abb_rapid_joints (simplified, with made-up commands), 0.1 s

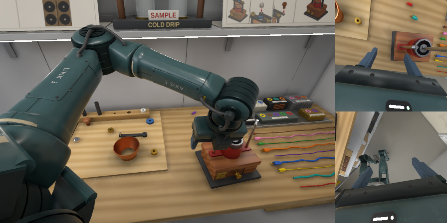R joints -3 116 35 124 -50 98 -134, 290 -299 1080, 0 0 -100, 0 -100 0, 110. L joints 107 32 -103 118 -98 91 123, 426 134 921, 29 23 -93, 62 -78 0, 74. Torso joints 313. Base. Head 35 35. Camera 101 50 1258, 67 46 -58, 57 -82 0
T_ROB_R: MoveAbsJ [-3.1,116.5,34.7,124.3,-50.5,97.6,-133.8], v10, fine, tool0;
T_ROB_R: g_MoveTo 110.0;
T_ROB_L: MoveAbsJ [107.0,32.4,-103.3,118.5,-97.7,91.4,123.2], v10, fine, tool0;
T_ROB_L: g_MoveTo 74.2;
Set_torso [313.4];
Set_base [0.0,0.0,0.0];
Set_head [34.6,35.4];

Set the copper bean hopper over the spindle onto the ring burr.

T_ROB_L: MoveAbsJ [105.9,47.5,-104.1,125.4,-97.7,88.1,111.1], v800, fine, tool0;
